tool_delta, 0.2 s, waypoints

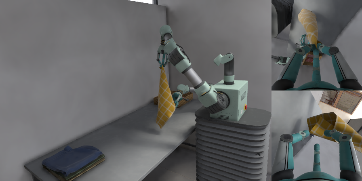R 272 524 1585, -49 29 -82, -29 -94 -16, 48, tips 0 -32 146, 28 16 147, -28 16 147. L 183 177 1464, -14 98 15, -96 -9 -28, 0, tips 0 7 148, 4 -7 147, -5 -5 147. Base. Camera 1492, -2 24 97, 100 8 0

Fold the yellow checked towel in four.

R497500502499504488499i500500500m500500500 L499500500500499491554t500464471i463526457m538524457 B500500500
